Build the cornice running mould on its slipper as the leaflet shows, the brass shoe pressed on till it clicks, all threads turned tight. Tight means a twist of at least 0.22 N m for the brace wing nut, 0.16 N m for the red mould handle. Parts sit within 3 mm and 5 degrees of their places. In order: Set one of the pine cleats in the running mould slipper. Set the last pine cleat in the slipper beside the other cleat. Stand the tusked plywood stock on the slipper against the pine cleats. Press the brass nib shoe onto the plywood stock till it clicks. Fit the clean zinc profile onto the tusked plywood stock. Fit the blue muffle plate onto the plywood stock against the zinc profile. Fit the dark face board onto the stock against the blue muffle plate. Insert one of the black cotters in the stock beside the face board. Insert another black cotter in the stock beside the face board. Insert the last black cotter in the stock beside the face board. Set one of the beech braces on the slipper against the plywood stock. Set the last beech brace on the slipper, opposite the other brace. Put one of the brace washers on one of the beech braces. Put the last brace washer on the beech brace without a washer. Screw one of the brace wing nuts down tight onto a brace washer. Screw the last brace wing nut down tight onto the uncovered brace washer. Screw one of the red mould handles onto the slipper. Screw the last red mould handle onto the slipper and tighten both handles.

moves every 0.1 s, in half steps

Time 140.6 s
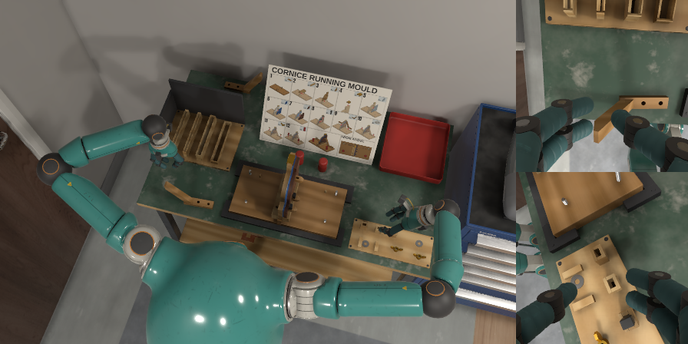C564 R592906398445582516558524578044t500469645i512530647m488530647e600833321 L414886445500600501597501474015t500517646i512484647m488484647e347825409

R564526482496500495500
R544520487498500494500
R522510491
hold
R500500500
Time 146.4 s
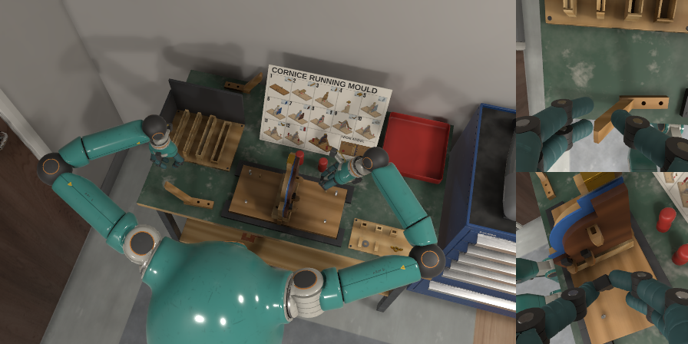C564 R536877424446583512554523581015t500489645i512514645m488530647e600841348 L414886445499600501597501474015t500517646i512484647m488484647e348825410

R422492530e482510565
R439502519
R455506511
R467504508502498499500
R482504505
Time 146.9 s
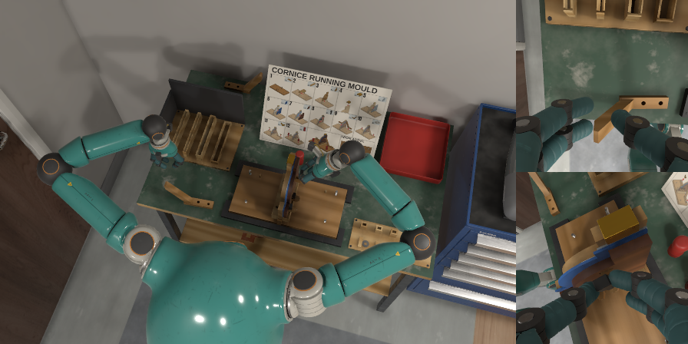C564 R522877429447584512554522581015t500489645i512514645m488530647e596843361 L414886445500600501597501474015t500517646i512484647m488484647e348825409

R494502502
hold
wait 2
R494502500500502500500
R488502502498504501500
R490502502
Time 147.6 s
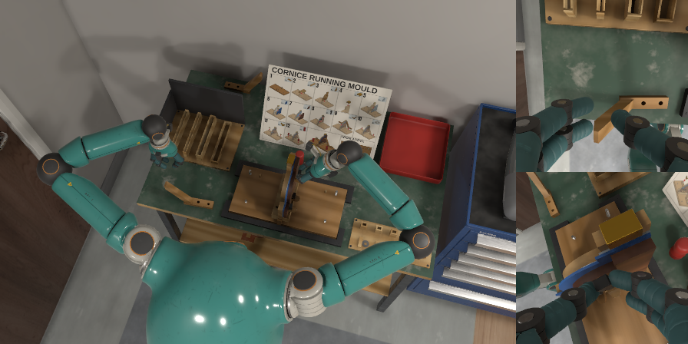C564 R520877429447584513555523581015t500489645i512514645m488530647e596844362 L414886445500600501597501474015t500517646i512484647m488484647e348825409

R494502502
R496504500
R497506499
R500510500
R500514500
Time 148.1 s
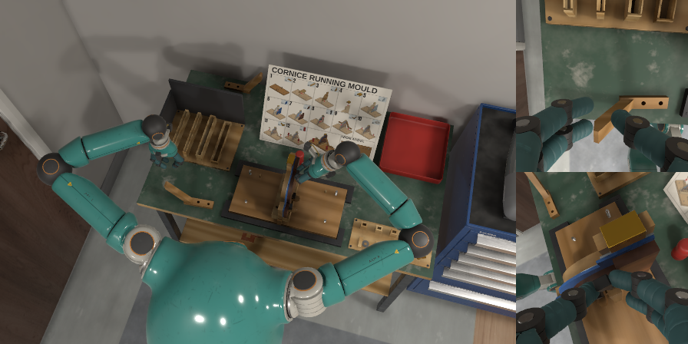C564 R520878429447584513555523580015t500489645i512514645m488530647e595844363 L414886445500600501597501474015t500517646i512484647m488484647e348825409

R500520500
R500524500
R500524500
R500520500
hold
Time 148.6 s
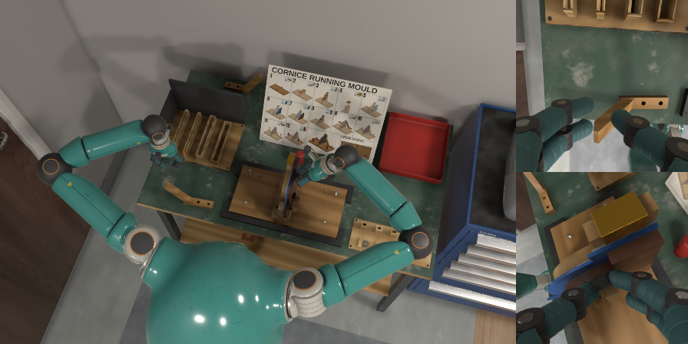C564 R520884429446583513555523580015t500489645i512514645m488530647e596847362 L414886445500600501597501474015t500517646i512484647m488484647e348825409

hold
hold
Rt500497499i500503499
hold
Rt500497499i500503499
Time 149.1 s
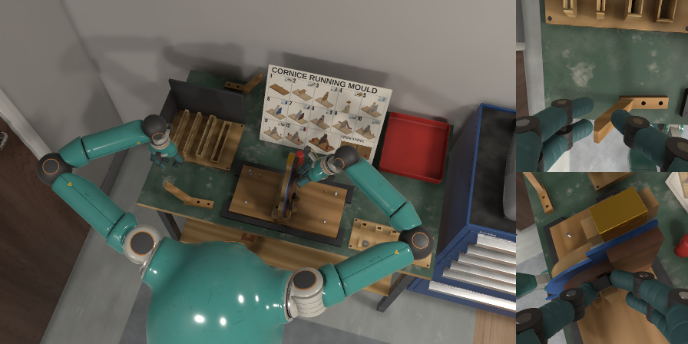C564 R520884429447584513555523580018t500488644i512516644m488530647e596847362 L414886445500600501597501474015t500517646i512484647m488484647e348825409

Rt500496500i500503500
Rt500494501i500505501
Rt500494501i500503501
Rt500498501i500502501
Ri500499501
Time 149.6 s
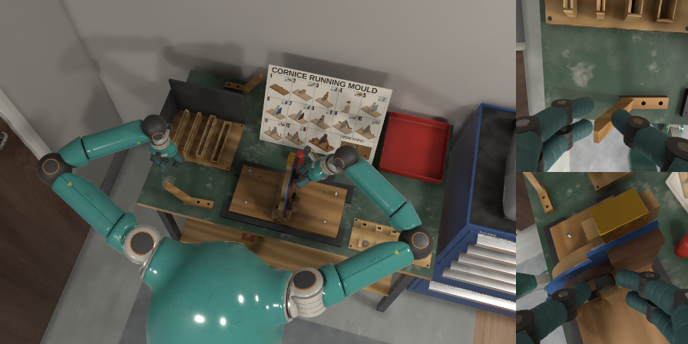C564 R520884429447584513555523580026t500482645i512520645m488530647e596847362 L414886445500600501597501474015t500517646i512484647m488484647e348825409

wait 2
Ri500500501
Ri500500501
R502500499
R512496498
R523492493
R533486492
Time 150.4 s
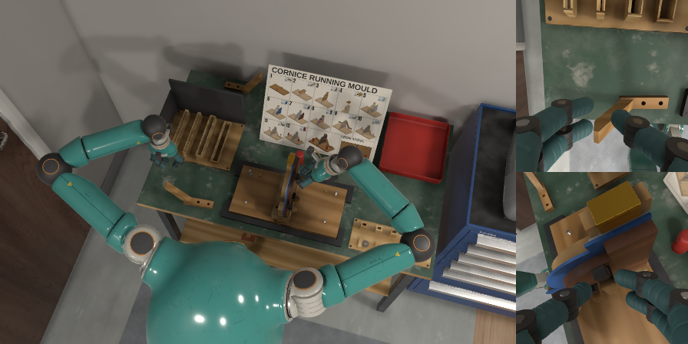C564 R523883428447584513555523580025t500482645i512519646m488530647e597846360 L414886445500600501597501474015t500517646i512484647m488484647e348825409

R537478490
R527456492
R516436496
R506426500e496470501
R502428499e494472507
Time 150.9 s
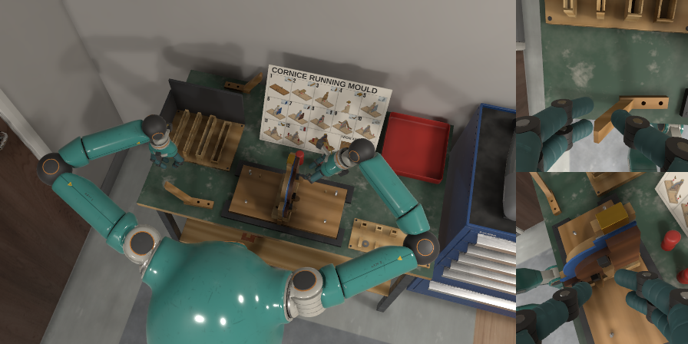C564 R528868427446583513555523580025t500482645i512519646m488530647e597841357 L414886445500600501597501474015t500517646i512484647m488484647e348826409

R500442500e493476509
R500458500e495488508
R500478500e499496503
Re500498500
hold
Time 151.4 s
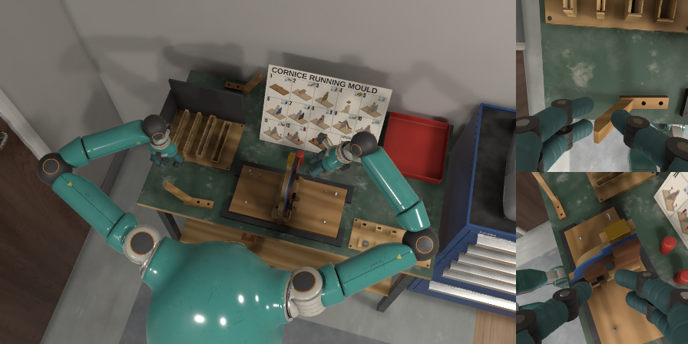C564 R528861427447584513555523580025t500482645i512519646m488530647e596837359 L414886445500600501597501474015t500517646i512484647m488484647e348826410

hold
hold
B500504500
B500510500
B499518500
R494498502 B499524500
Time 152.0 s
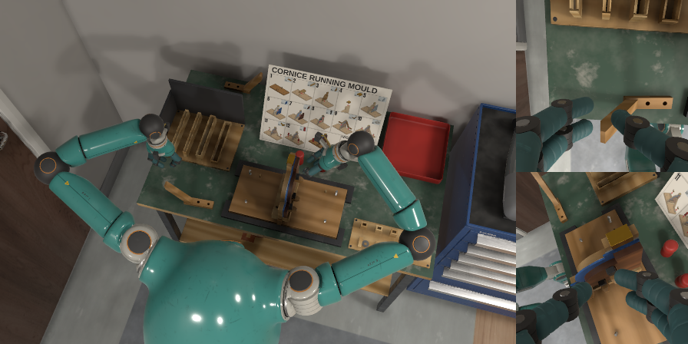C564 R525861428446583513555523580025t500482645i512519646m488530647e592837359 L411886446499600501597501474015t500517646i512484647m488484647e344825410

B499529500
B499532499
B499533499
B499532500
B499530500
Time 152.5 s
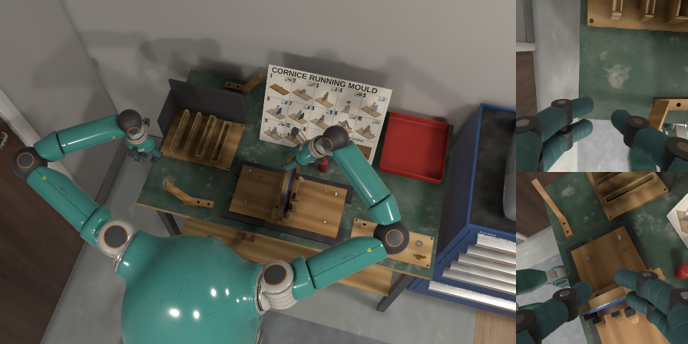C564 R508861432447584513555523580025t500482645i512519646m488530647e576837363 L394886450500600501597501474015t500517646i512484647m488484647e327825415

B500525500
B500520500
B500513500
hold
hold
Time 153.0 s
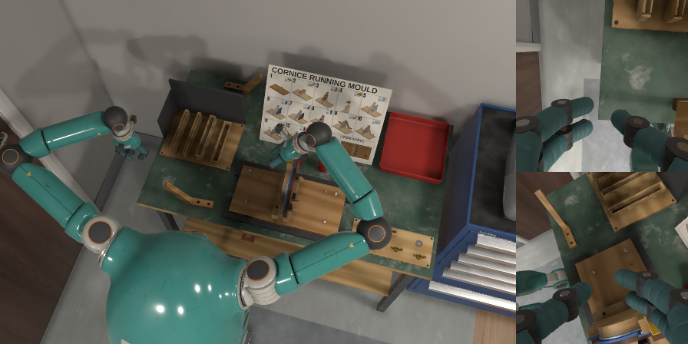C564 R499861435447584513555523580025t500482645i512519646m488530647e567837366 L384886453500600501597500474015t500517646i512484647m488484647e318825417

hold
hold
hold
hold
hold
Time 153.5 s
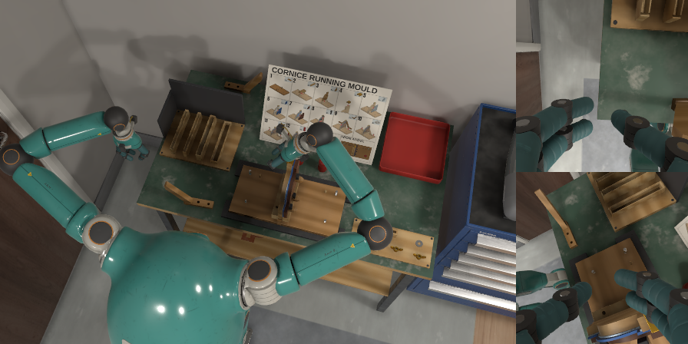C564 R499861434447584513555523580025t500482645i512519646m488530647e567837366 L385886453500600501597501474015t500517646i512484647m488484647e319825417

hold
R476508499501496497500t500491500i500507500m500497500
R449518496502492495500
R425526495502488493500m500497500
R412532493503486490500
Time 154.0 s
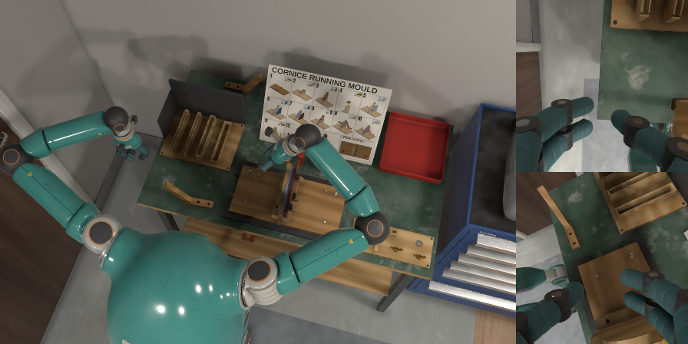C564 R490864434449585511551520583035t500474645i512525646m488527647e565838372 L385886453500600501597501474015t500517646i512484647m488484647e319825417

R405538492505484490500
R405542492505484492500
R409546492503486492500e456506564
R411548491503486492500
R411550491505486492500
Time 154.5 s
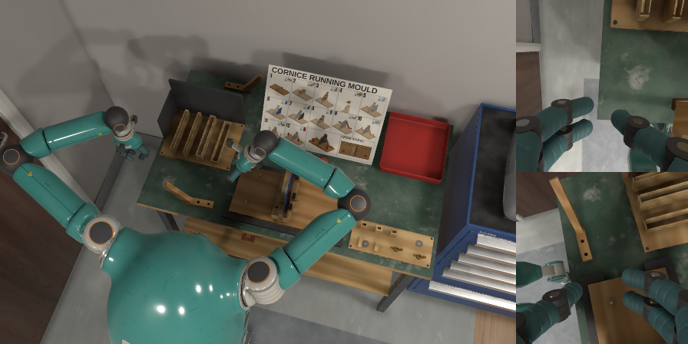C564 R465876431455589507540513590036t500473645i512526646m488526647e554841389 L385886453499600501597501474015t500517646i512484647m488484647e319825417

R414554493505486492500
R414558493506486493500
R416560494506486493500
R418562493506486493500
R422562493506488493500
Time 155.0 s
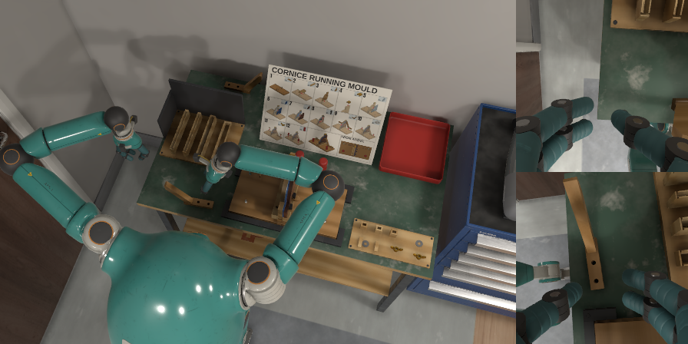C564 R442892429461592506529506596036t500473645i512526646m488526647e537846405 L385886453499600501597501474015t500517646i512484647m488484647e319825417

R424562493504488494500e428520541
R431558492504490494500
R444546494505492496500
R462534495503494497500
R482518498502496499500
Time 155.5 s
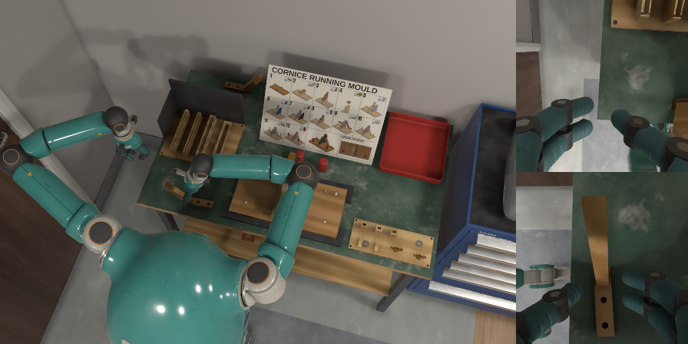C564 R426906427466594506520501598036t500473645i512526646m488526647e520852414 L385886453500600501597501474015t500517646i512484647m488484647e319825417

hold
R500500500
hold
R498500501t500503500i500497500m500497500
R494512502t500505499m500496499
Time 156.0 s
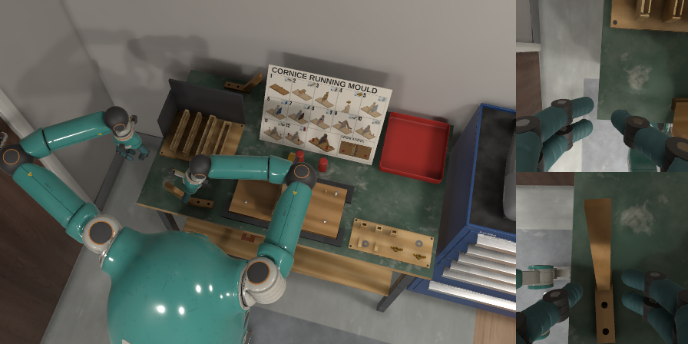C564 R425907427466594506519501598034t500474645i512525646m488525646e520852414 L385886453500600501597501474015t500517646i512484647m488484647e319825417

R490526502t500502500m500497500
R484540504t500505499i500496499m500495499
R482548503501500497500t500511497i500491498m500491498
R484546502t500502500i500498500m500499500
R488534502t500496501i500502501m500503501
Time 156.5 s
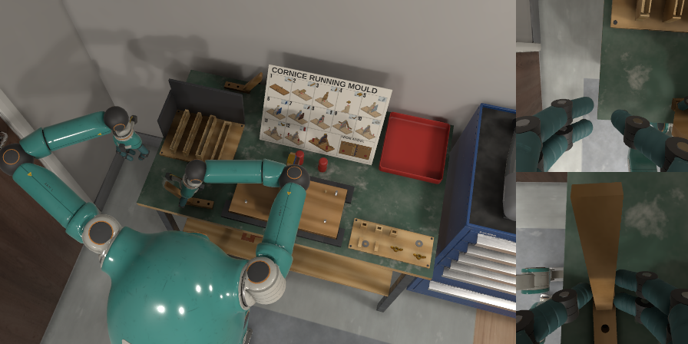C564 R421918428467594506519500598020t500482644i512519645m488519645e515858415 L385886453500600501597501474015t500517646i512484647m488484647e319825417

R494518502t500493502
hold
hold
hold
Rt500504500i500496500m500495500
hold
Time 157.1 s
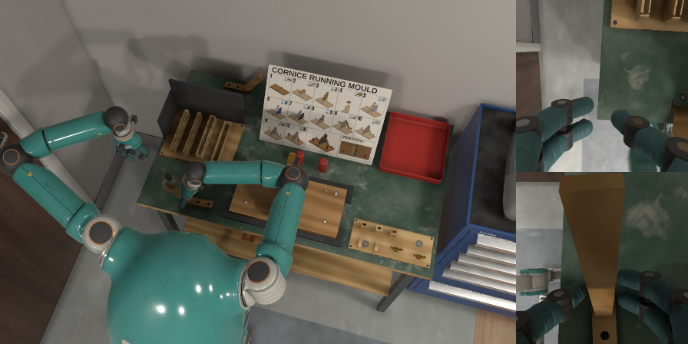C564 R420919428467594506519500598026t500478645i512521646m488521647e514860415 L385886453500600501597501474015t500517646i512484647m488484647e319825417

Rt500504500i500495500
Rt500504500i500496500m500495500
Rt500504500i500496500m500495500
Rt500504500i500495500
Rt500502500m500499500
Rt500503499i500498499m500497499
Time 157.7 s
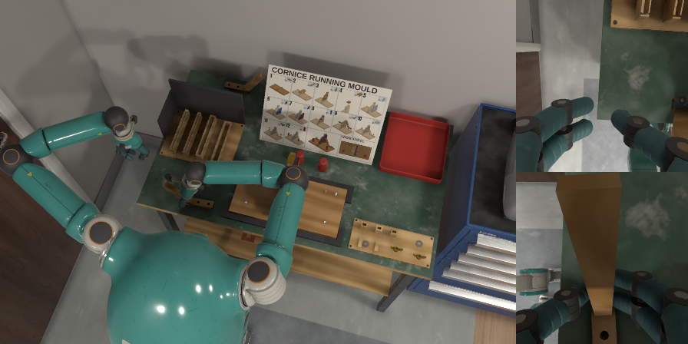C564 R420919428467594506519500598016t500483646i512515647m488516647e515860415 L385886453500600501597501474015t500517646i512484647m488484647e319825417

Rt500513495i500491496m500490496
Rt500521490i500485493m500483493
Rt500523488i500483492m500481492
Ri500482493
Rt500522489
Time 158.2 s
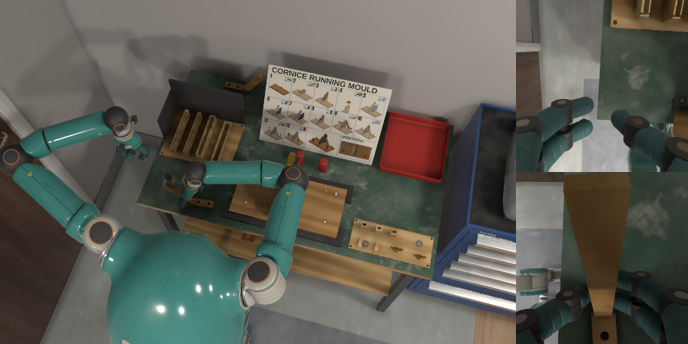C564 R420919428467594506519500598012t500485644i512514646m488514646e515860415 L385886453500600501597501474015t500517646i512484647m488484647e319825417

Rm500481492
hold
R500496500
R500488500
R500478500
R500470500
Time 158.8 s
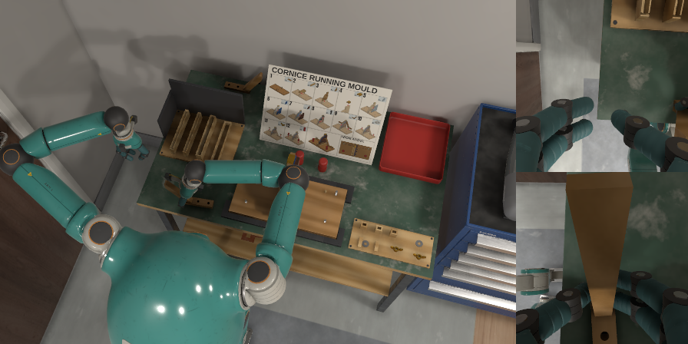C564 R420917428467594506519500598012t500485644i512514646m488514646e515859415 L385886453500600501597501474015t500517646i512484647m488484647e319825417

R500468500e503476501
R500476500e503480501
R500486500e503490501
Re500496500
hold
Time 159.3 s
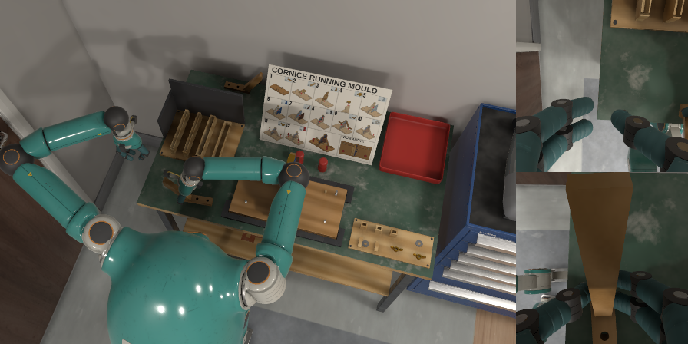C564 R420912428467594506519500598012t500485644i512514646m488514646e515855415 L385886453500600501597501474015t500517646i512484647m488484647e319825417

hold
hold
hold
R519486495
R543470490
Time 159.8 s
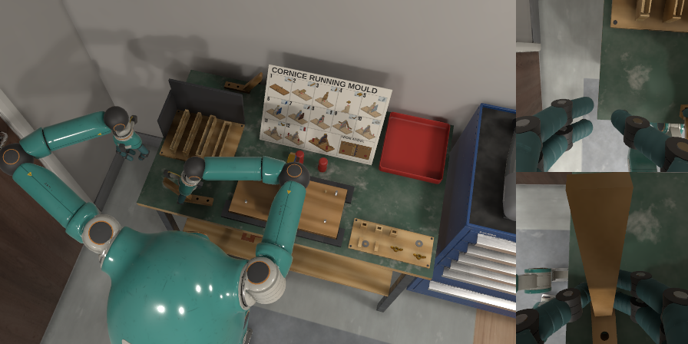C564 R421911428467594506519500598012t500485644i512514646m488514646e516854415 L385886453500600501597501474015t500517646i512484647m488484647e319825417

R564454484501502502500
R578446479
R582444479500502500500
R583444481
R583442483499502498500e575458450
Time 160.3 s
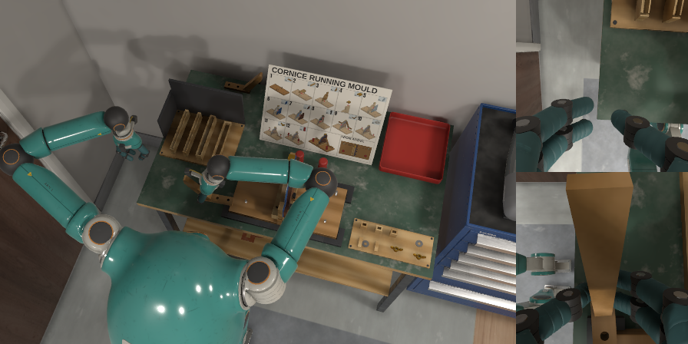C564 R442897423466594508521500598012t500485644i512514646m488514646e536847406 L385886453500600501597501474015t500517646i512484647m488484647e319825417

R585442487
R586442489500502500500
R586444490
R588444494499502498500
R587444497
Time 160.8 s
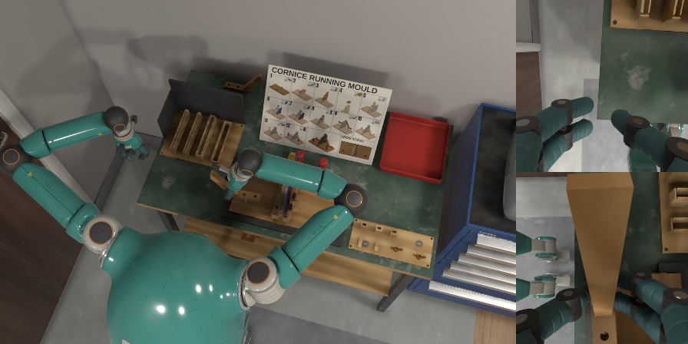C564 R465881420466594509523499597012t500485644i512514646m488514646e555838388 L385886453500600501597501474015t500517646i512484647m488484647e319825417

R586446501
R588448505500502500500
R591456508
R594468511501502497500
R598482516e526490434
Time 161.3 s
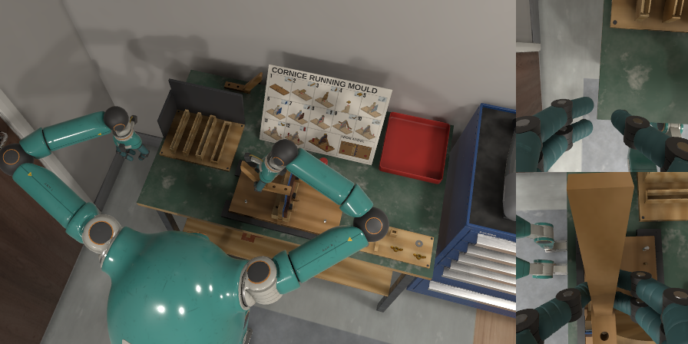C564 R489869422466594510525498597012t500485644i512514646m488514646e565834369 L385886452500600501597501474015t500517646i512484647m488484647e319825417

R600488520500502500500
R601492523500502500500
R600496526
R597504529501502497500
R590516528t500521490i500482492
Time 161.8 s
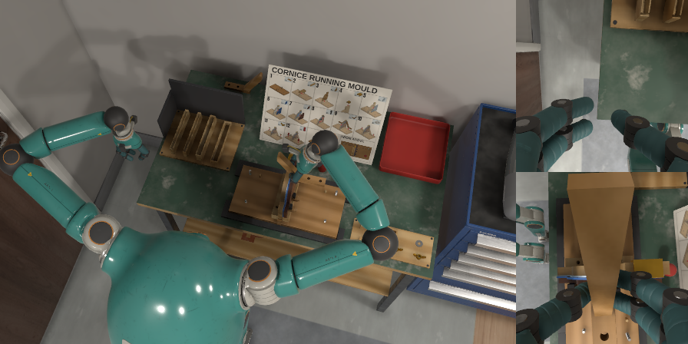C564 R516867428466593511526498597012t500485644i512514646m488514646e569834357 L385886453500600501597501474015t500517646i512484647m488484647e319825417

R576544524
R561570519500502500500
R549586516
R540590515
R535592514501502497500
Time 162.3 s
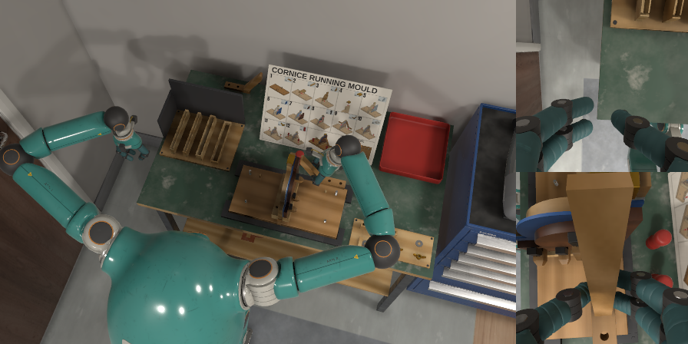C564 R533886433466593512527498596012t500485644i512514646m488514646e571840354 L385886453500600501597501474015t500517646i512484647m488484647e319825417

R533592513e504524499
R520578512e501518504
R500556511
R485534510
R478516509
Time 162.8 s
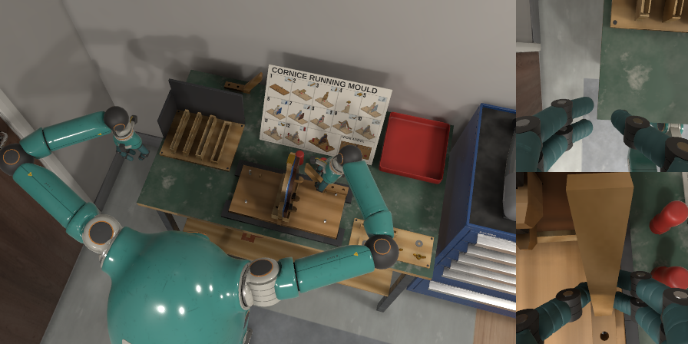C564 R535904437467594512528497596012t500485644i512514646m488514646e571846356 L385886453500600501597501474015t500517646i512484647m488484647e319825417

R484506504
hold
hold
hold
R493502503
R487504505
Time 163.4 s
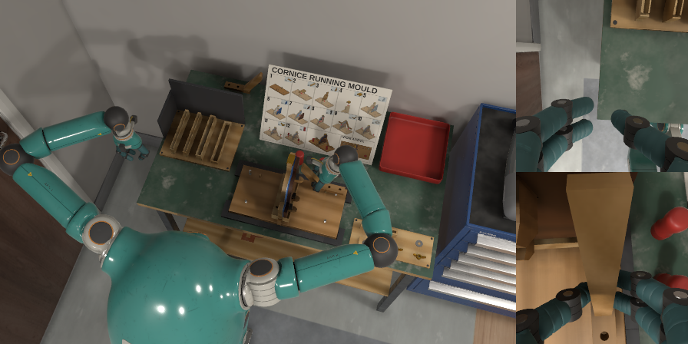C564 R533905437467594512528497596012t500485644i512514646m488514646e571846357 L385886453500600501597501474015t500517646i512484647m488484647e319825417

R489504504
R493504503502500499500
R496506501
R499510498
R502514499
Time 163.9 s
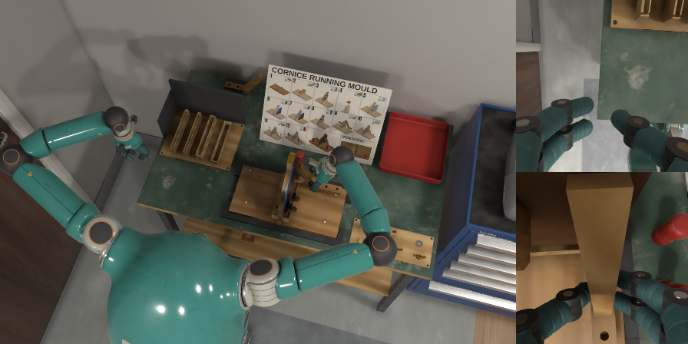C564 R531907438467594513528496596012t500485644i512514646m488514646e571847358 L385886453500600501597501474015t500517646i512484647m488484647e319825417

R500518500
R500518500
R500518500
R500518500
R500518500
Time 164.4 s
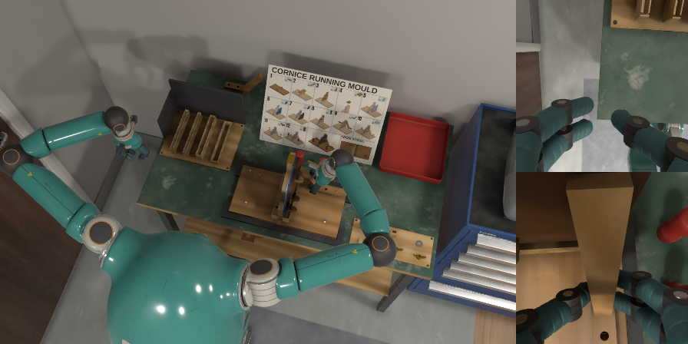C564 R531912438467594513528496596012t500485644i512514646m488514646e571849358 L385886453500600501597501474015t500517646i512484647m488484647e319825417

R500514500
R500512500
hold
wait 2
Rt500511496i500490496m500490496
Rt500499500i500499500m500499500
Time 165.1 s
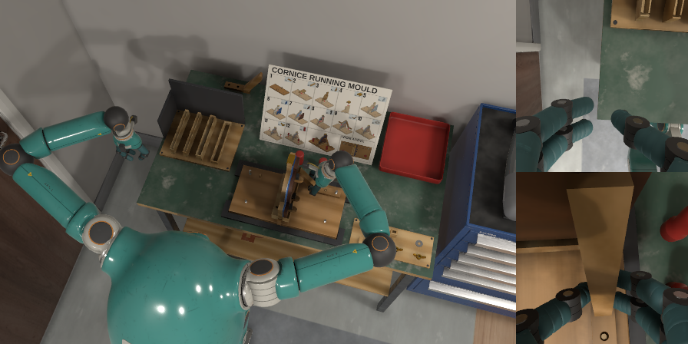C564 R531914438467594513528496596013t500485645i512514646m488514646e571850358 L385886453500600501597501474015t500517646i512484647m488484647e319825417

Rt500499500i500501500m500501500
Rt500498500i500503500m500503500
Rt500497500i500504500m500504500
Rt500495500i500506500m500506500
hold
Ri500503500
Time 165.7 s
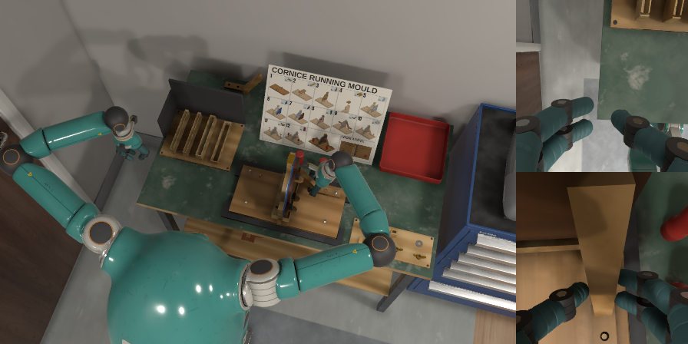C564 R531914438467594513528496596025t500479645i512521647m488521647e571850358 L385886453500600501597501474015t500517646i512484647m488484647e319825417

Rt500498500
hold
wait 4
R506482498 Lt500508500i500492500m500492500
R513464495500498500500 Lt500510500i500490500m500490500
R519446488499494498500
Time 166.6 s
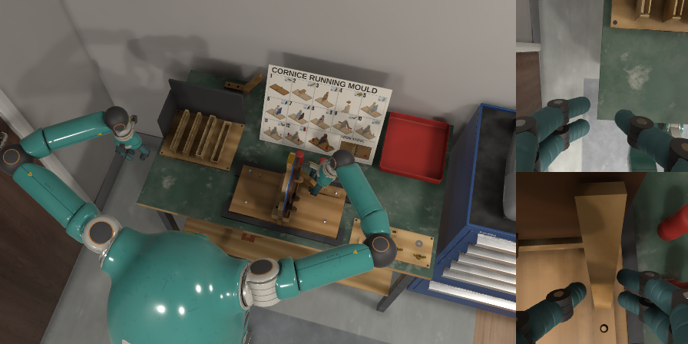C564 R532910437467594513527496596028t500477645i512522647m488522647e571849357 L385886453500600501597501474026t500523646i512479647m488479647e319825417

R523438482499484496500
R523446472497464493500
R522464462498446488500
R523474459499438487500e500482494
R524478456499436485500e500480489
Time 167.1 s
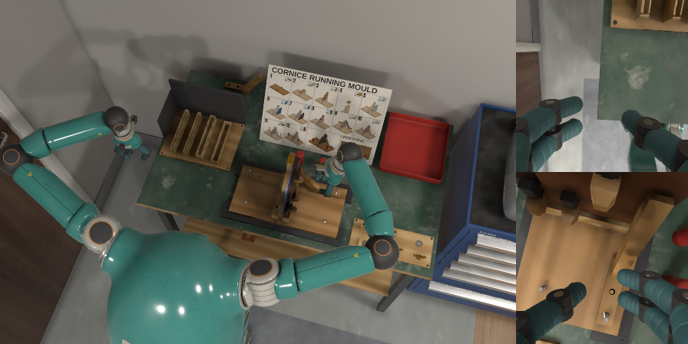C564 R539898429472596501491496599028t500477645i512522647m488522647e571843355 L385886453500600501597501474035t500527646i512474647m488474647e319825417

R521480455501436485500
R521482455503436486500
R521484455503436486500
R523486455506436487500
R521490455508438488500
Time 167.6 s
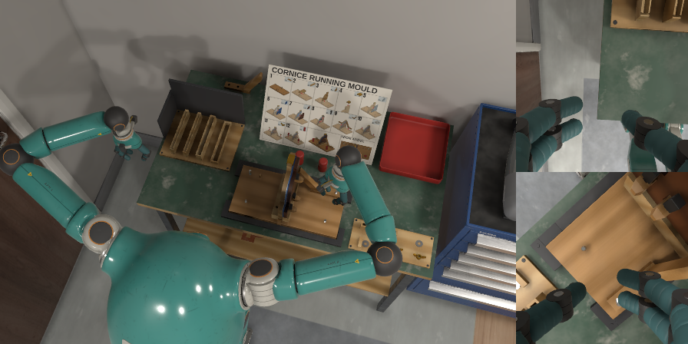C564 R545894417488599493436497577028t500477645i512522647m488522647e572839348 L385886453500600501597501474035t500527646i512474647m488474647e319825417

R521494453508438488500
R521498455509438490500
R521498460508442493500
R516498468507454495500
R510500477506468498500
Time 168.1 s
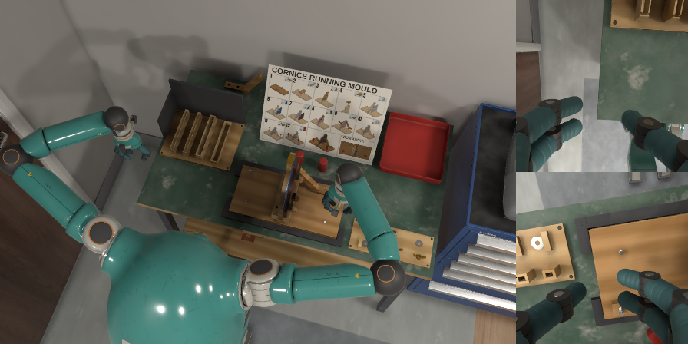C564 R551893406498600498406499533028t500477645i512522647m488522647e571832334 L385886452500600501597501474035t500527646i512474647m488474647e319825417

R506500487504482499500
hold
hold
hold
B503499500
